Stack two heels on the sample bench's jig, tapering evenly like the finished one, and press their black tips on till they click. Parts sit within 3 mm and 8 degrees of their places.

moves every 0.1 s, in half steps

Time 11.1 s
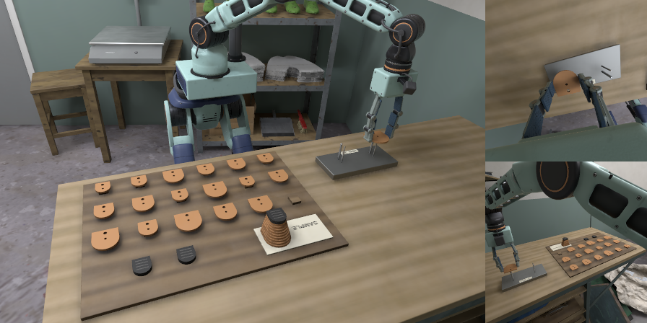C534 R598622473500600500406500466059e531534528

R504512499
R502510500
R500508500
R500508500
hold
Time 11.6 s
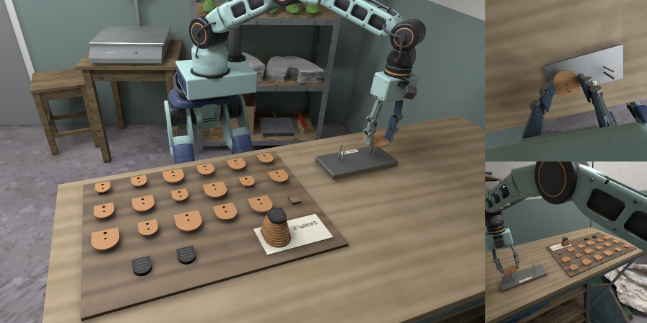C534 R598625473499600500406499466059e532536528

hold
hold
hold
R500512500
R500524500
R500534498
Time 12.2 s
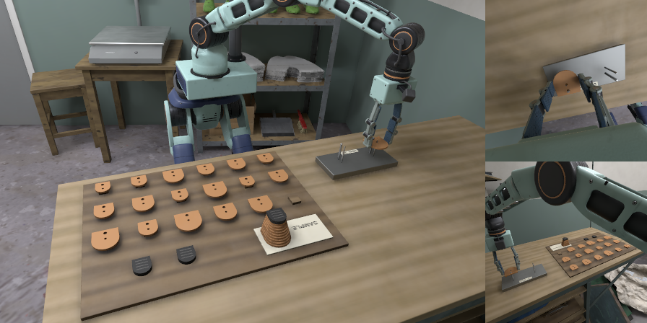C534 R598627473499600500406499466059e532537527

R500536498
R500536500
R500534500
R500526498
R500518498
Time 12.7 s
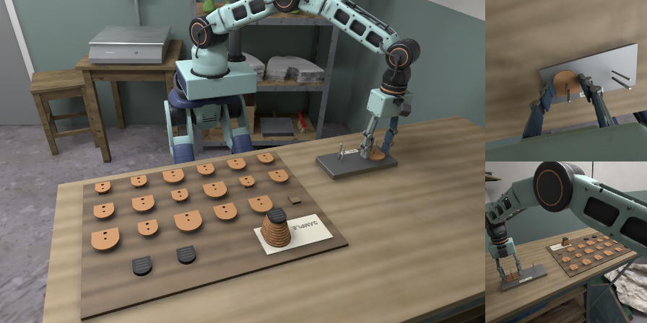C534 R598636473499600500406499466059e534540526

hold
R500502500500502500500
hold
hold
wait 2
R500500498500500500516
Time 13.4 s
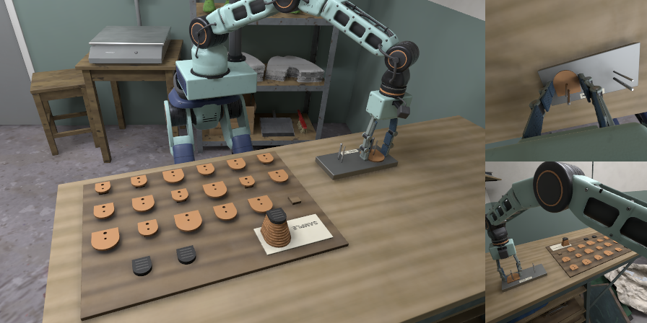C534 R598637473499600500406499467059e534540526

hold
hold
hold
R500500502
hold
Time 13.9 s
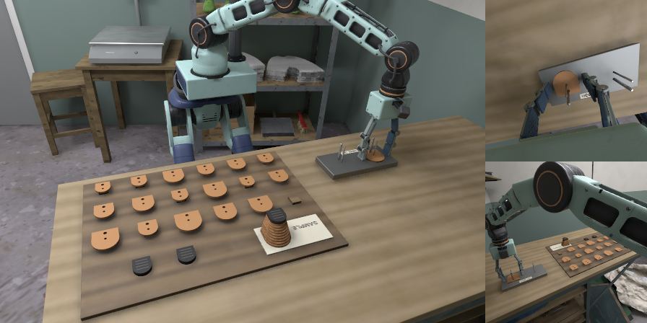C534 R598638473499600500406499467075e534540526

R500492500
R500478500
R500452500
R498426498
R478422487
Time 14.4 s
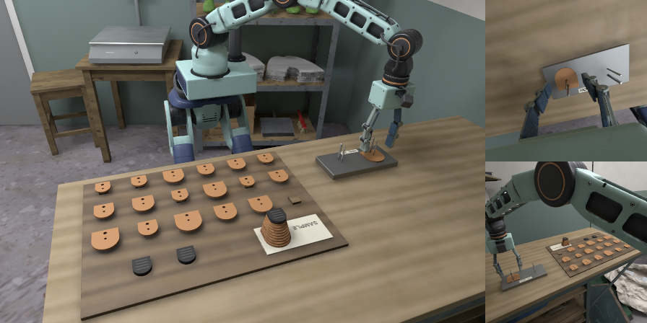C534 R598627472499600500406499467075e532537527

R443446468
R418470453500500500500
R409488447498500500500
R407498447498500500500
R405502445498500498500
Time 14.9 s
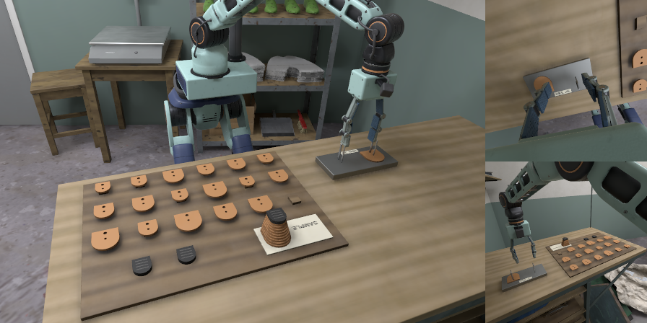C534 R580619462500600498406499467075e520525525

R405500445498500498500
R405498445496500501500
R405500445496500501500
R405500445
R405500445498500500500
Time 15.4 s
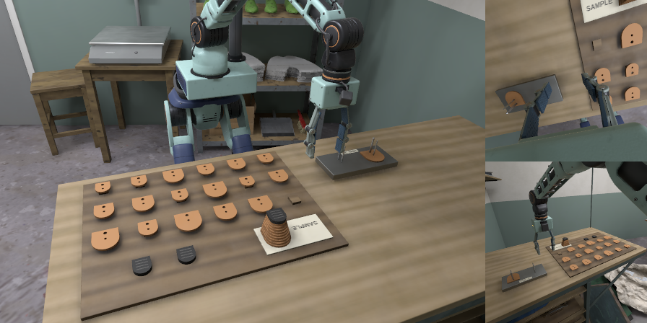C534 R551619446501600496406500466075e507520520

R407500445496500501500
R407498445496500499500
R405498445
R405500445498500500500
R405502445496500501500
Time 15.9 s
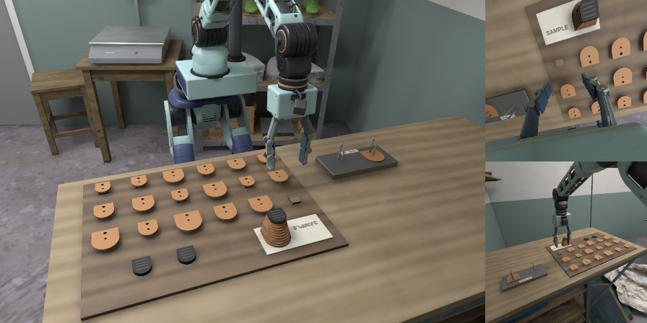C534 R527619433502600494406500466075e495520514

R407500445496500499500
R405498445496500499500
R405500445
R405500445496500501500
R405500445
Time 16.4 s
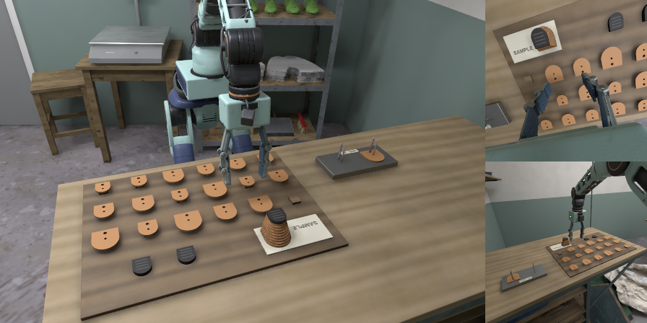C534 R499619417503600491406500466075e483524507

R403500446496500499500
R405510445496500499500
R411520448
R425534455496500501500
R447546467
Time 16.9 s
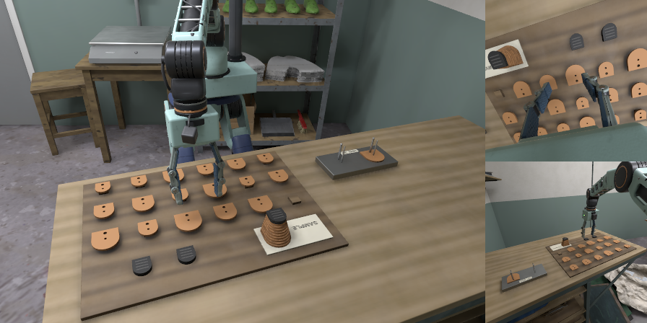C534 R474623403504599489406500466075e471536497

R469546480
R486536490
R495522497
hold
hold
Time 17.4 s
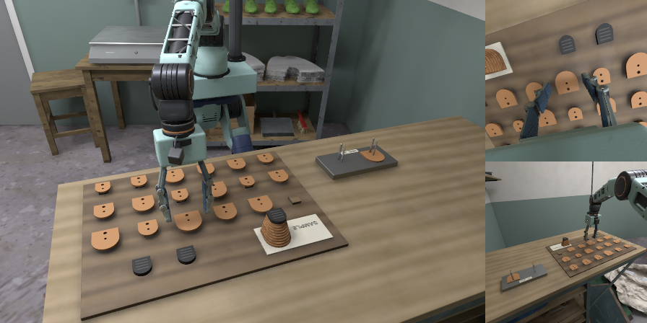C534 R470632400504599488406499466075e469542495

R500500500
hold
hold
hold
R502512502500500498500
R503526506
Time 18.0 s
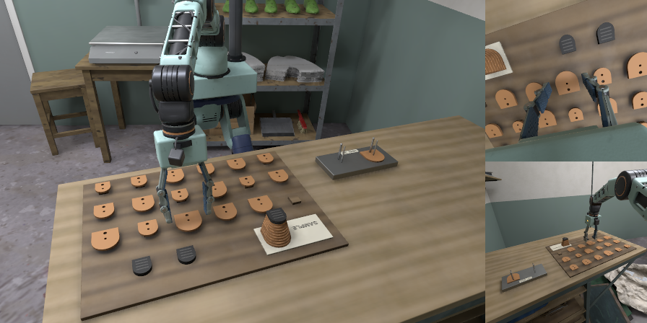C534 R470632400504599488406500466075e469542495

R501530504
R500526502
R500518500
R500508500
R500502500
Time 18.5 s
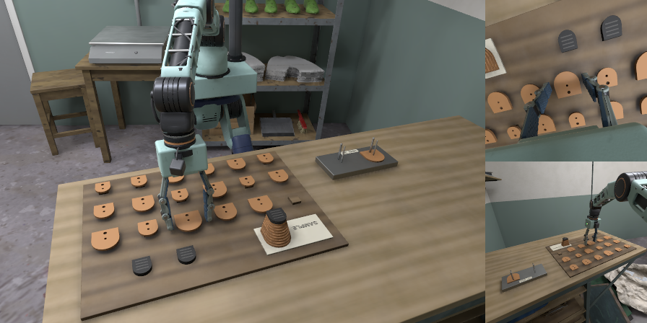C534 R470638401505599488406500466075e469543494

hold
hold
R500500500500500500476
hold
hold
hold
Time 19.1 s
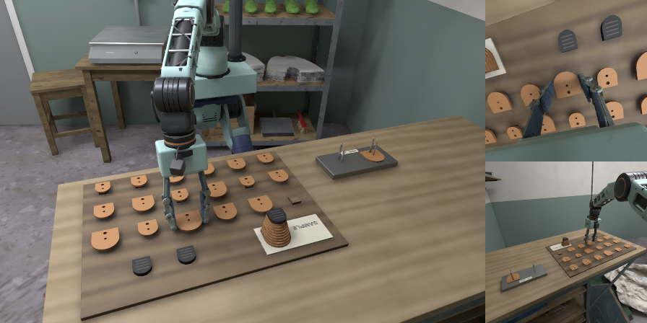C534 R470638401505599488406500466059e469543494

hold
hold
R500492500
R500478500
R502456502
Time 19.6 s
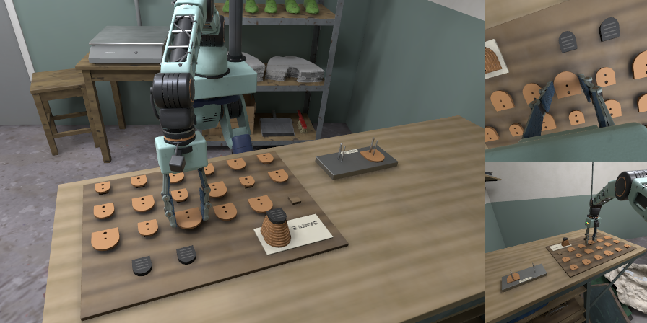C534 R470635401505599488406500466059e469542495

R505434503
R520424513
R545428528
R567448543
R580476551
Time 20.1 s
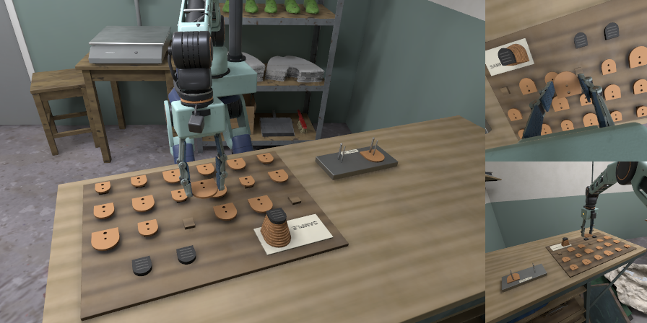C534 R481618408504599487406500466059e473530502

R587496554
R589500556
R589500556
R589500554502500500500
R589500554
